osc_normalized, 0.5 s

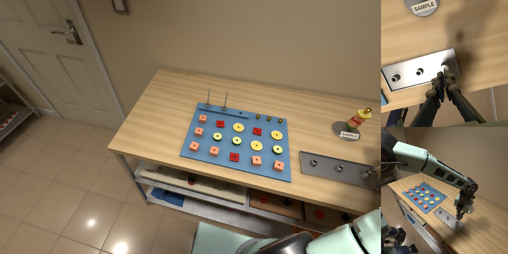R 453 -387 121, 0 0 -100, 2 -100 0, 3. Base. Camera -7 156 659, 60 18 -78, 28 -96 0

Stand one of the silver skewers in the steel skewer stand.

[0.003, -0.002, -0.082, 0.000, 0.000, 0.000, 1.00, 0.000, 0.000, 0.000]
